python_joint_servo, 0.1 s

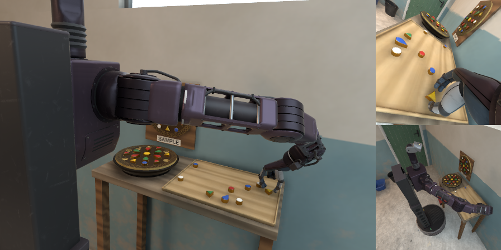R joints 82 71 -114 54 149 -65 -102, 436 -465 30, 0 0 -100, 46 89 0, 29, tips 13 19 104, 20 61 105, 6 61 105, -8 34 55, -18 33 50. Torso joints 678. Base. Camera -351 -411 422, 92 31 -25, 33 -94 7
arm.servo_j([1.431, 1.244, -1.992, 0.947, 2.598, -1.135, -1.783])
arm.gripper.move(0.029)
arm.move_thumb(0.013, 0.019, 0.104)
arm.move_index(0.020, 0.061, 0.105)
arm.move_middle(0.006, 0.061, 0.105)
arm.move_ring(-0.008, 0.034, 0.055)
arm.move_little(-0.018, 0.033, 0.050)
torso.move(0.678)
base.move(0.000, 0.000, 0.000)

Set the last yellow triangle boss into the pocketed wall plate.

arm.servo_j([1.401, 1.233, -1.985, 0.931, 2.615, -1.124, -1.801])
arm.gripper.move(0.025)
arm.move_thumb(0.013, 0.023, 0.104)
arm.move_index(0.020, 0.058, 0.105)
arm.move_middle(0.006, 0.060, 0.105)
arm.move_ring(-0.008, 0.034, 0.054)
arm.move_little(-0.018, 0.033, 0.049)
